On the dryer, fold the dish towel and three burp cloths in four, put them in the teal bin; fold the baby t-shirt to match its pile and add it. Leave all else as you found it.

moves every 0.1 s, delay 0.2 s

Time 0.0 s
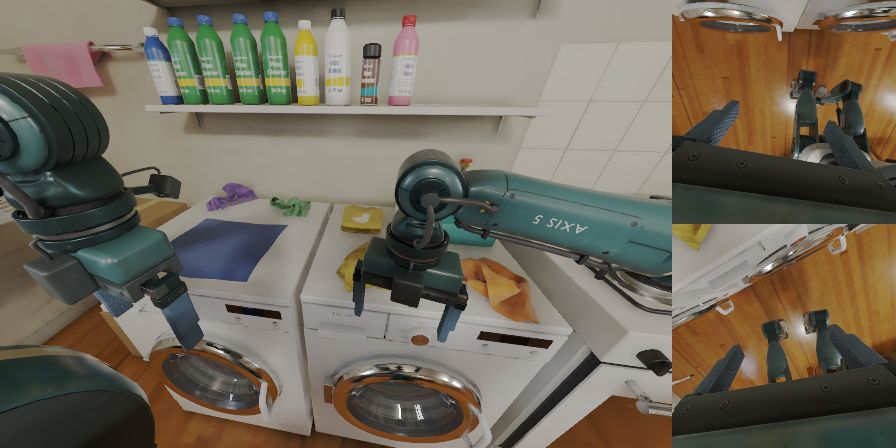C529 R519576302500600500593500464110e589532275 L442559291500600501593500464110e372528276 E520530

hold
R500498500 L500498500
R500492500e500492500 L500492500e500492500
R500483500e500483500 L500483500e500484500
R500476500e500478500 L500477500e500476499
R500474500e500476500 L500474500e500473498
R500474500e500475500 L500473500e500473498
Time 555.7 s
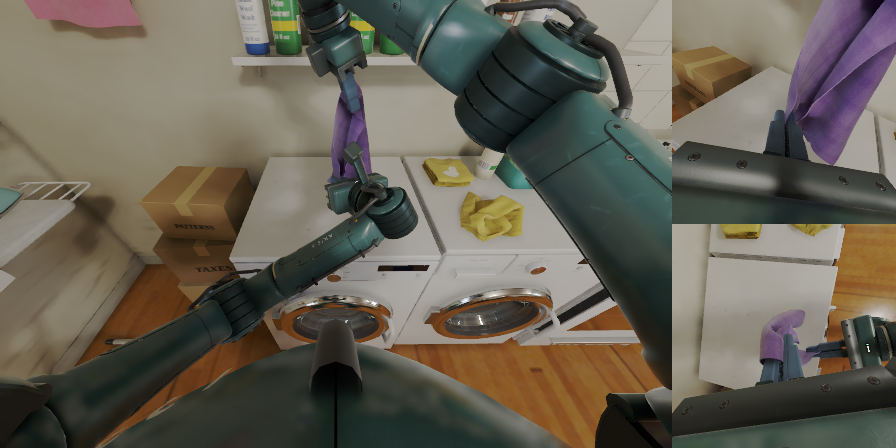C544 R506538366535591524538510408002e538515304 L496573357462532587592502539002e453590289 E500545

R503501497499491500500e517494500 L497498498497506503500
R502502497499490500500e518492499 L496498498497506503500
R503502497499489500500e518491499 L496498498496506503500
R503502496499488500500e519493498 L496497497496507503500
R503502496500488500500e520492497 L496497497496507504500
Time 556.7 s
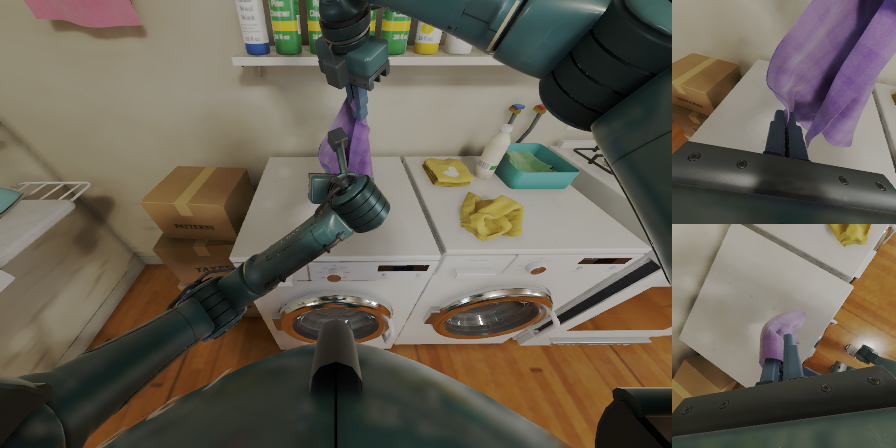C544 R509541363524591534571507430002e556509303 L491570355478541588597517516002e445591290 E500545

R504503495500484500500 L494497496494509505500
R505503495500484499500 L494497496494509504500
R504503495499483499500 L494497495494510505500
R503504494499483499500 L493497495494510505500
R504505494499483499500 L493497496494510505500
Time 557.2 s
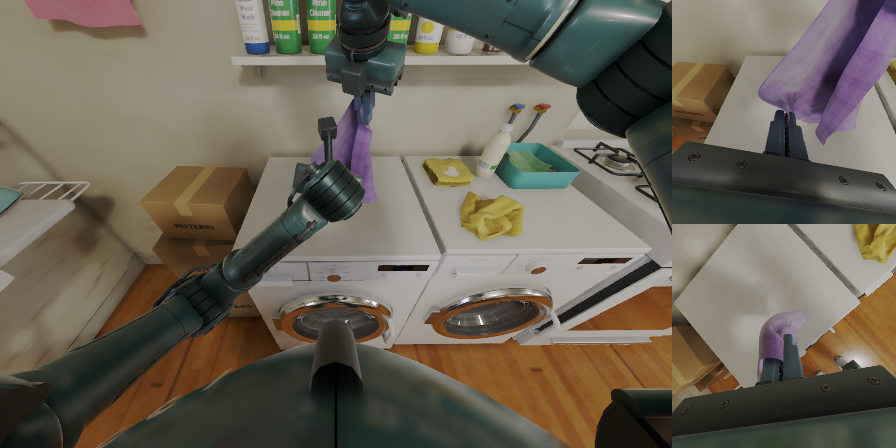C544 R511542360514591539588506453002e566511303 L488569353489549586597526498002e439590291 E500545

R504505493498483498500 L494497496493510505500e488493504
R504505492498482497500 L494497495493511506500e488493505
R504506492498482496500 L493497494493511506500
R505507492497482496500 L493497494493511506500
R505506492497482496500e512502497 L493496495493511506500
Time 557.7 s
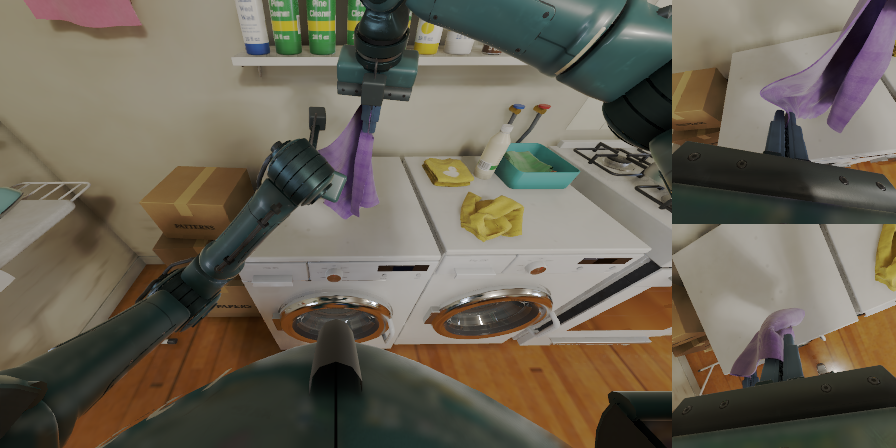C544 R513545356505592539599502483002e575513302 L485567350500559581591534476002e433587293 E500545

R504506492498482496500e512501496 L492497495493511506500
R504506491498482497500 L492497494493511505500
R504506491497482497500 L493497494493511505500
R505506492497482496500 L493497494493511506500e489489506
R505506492498482496500 L492498494492511506500e481483508
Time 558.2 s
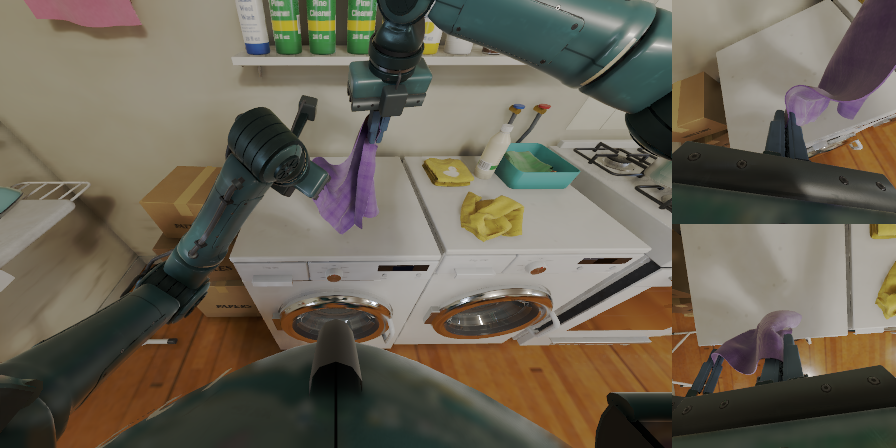C544 R516548352499594535599495516002e581516300 L481565347509569572580538454002e429585295 E500545

R505506492498482496500 L492497494492512506500e477479508
R505506491498482497500 L492497494493512506500e479481506
R504506491498482497500 L493497494493511506500e482481506
R504506492498482496500 L493498494493511505500e484484504
R503506493498483496500 L494499494493511505500e486485503
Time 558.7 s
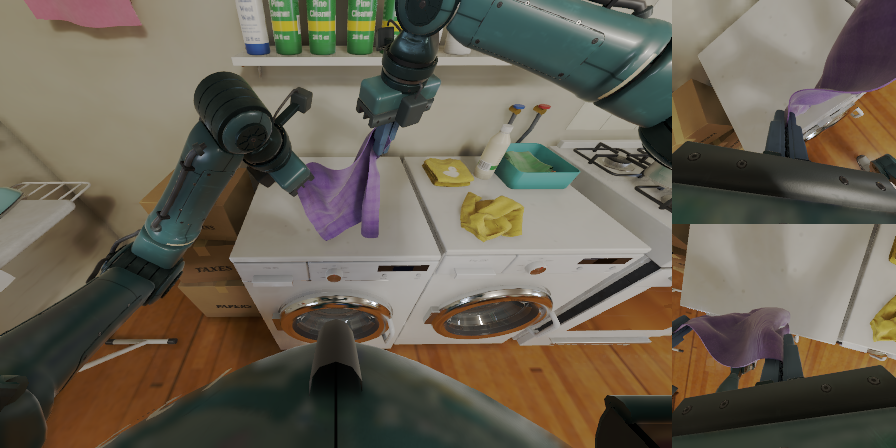C544 R518552347494595529587491548002e586518299 L477564344515579560564538433002e420576298 E500545

R503506493499483497500 L495500495493510505500e489485503
R503506493499483497500 L496500495493510506500e491485504
R502506492499484497500 L497499495493511506500e491487503
R502506493499484496500 L496499495494510505500e489485502
R502505493500484497500 L496499495494510505500e488482502
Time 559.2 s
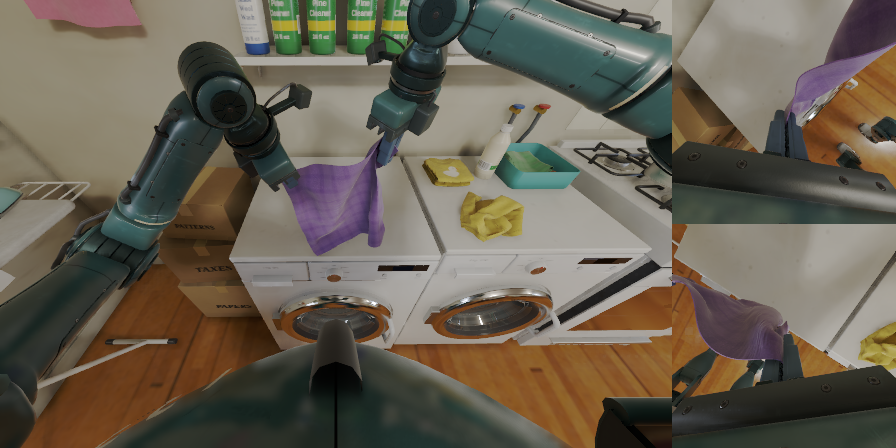C544 R520555344492597524567487573002e589521298 L474563341517587546546534418002e413568300 E500545

R502505493500485497500 L496500496494510505500e487483501
R502505494499485497500 L497500496494509504500e489482501
R502505494499486497500 L496500496494508504500e491482501
R502505494499487497500 L496499495494509504500e492480501
R503504494499487497500 L496499496495509504500e491480500
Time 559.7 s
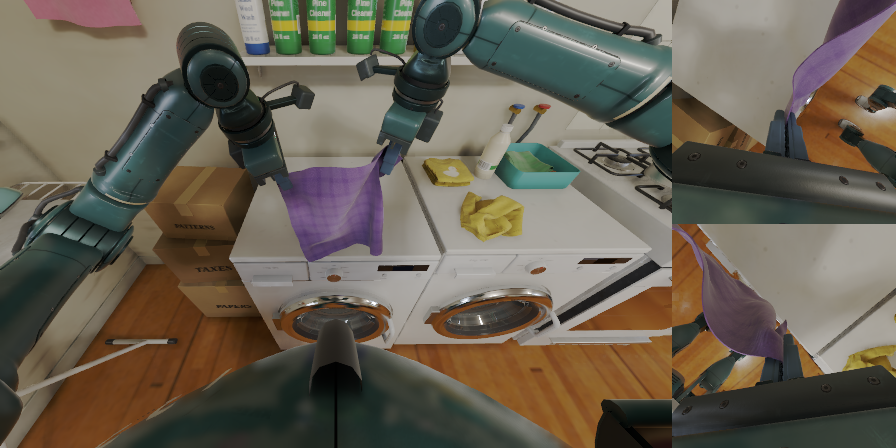C544 R521558340491597520543485589002e591523297 L472563339516593533528528408002e408559301 E500545

R503504495499487498500 L496500496495508504500e493483500
R502504495500488498500 L497500497495507504500e497486501
R501504495500489498500 L497499497496507504500
R501504495500490498500 L497499497496506503500e497489500
R501504496499490498500 L497500497496506503500
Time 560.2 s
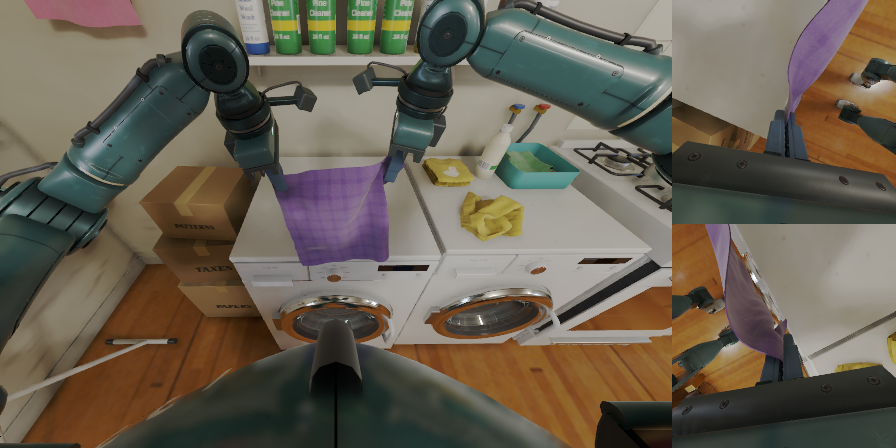C544 R522560337491598517521485597002e593524296 L470562337513597523513521403002e404550302 E500545

R502503497499491498500 L497499497497505503500e498491500
R502503497500492498500 L498500497497505502500e496490499
R501502497500493499500 L498499498497504502500
R501502497500494499500 L498500498497504502500e499493500
hold
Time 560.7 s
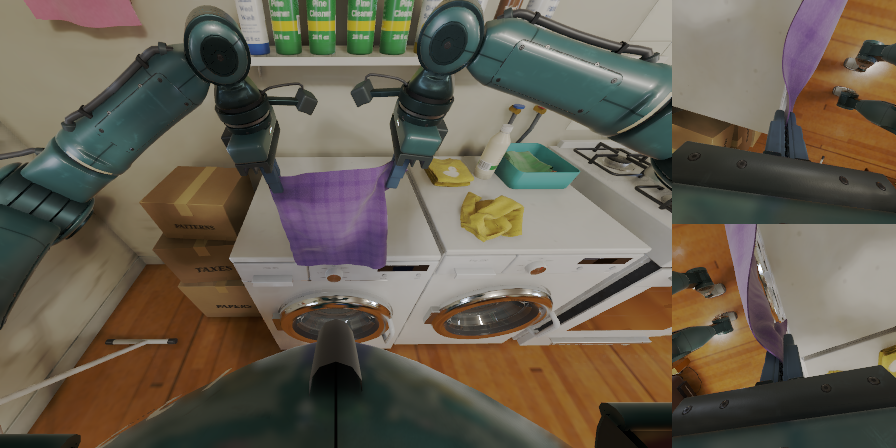C544 R522562335492599515505485599002e594525296 L469562335510598515502515401002e402545302 E500545

hold
hold
hold
hold
hold
